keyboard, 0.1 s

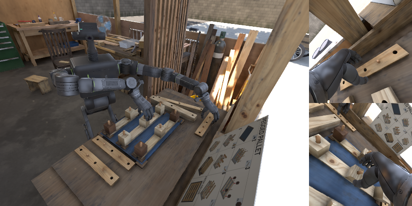R -27 604 717, 0 100 0, 86 0 -50, 61, tips 15 9 125, 21 85 126, 4 85 126, -13 85 121, -27 87 110. L 405 662 770, 0 100 0, -80 0 60, 60, tips 15 -9 125, 21 -85 126, 4 -85 125, -12 -85 122, -28 -87 109. Base. Camera 726, 3 58 82, 100 -5 0

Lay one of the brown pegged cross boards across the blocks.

R> f5 L> x1
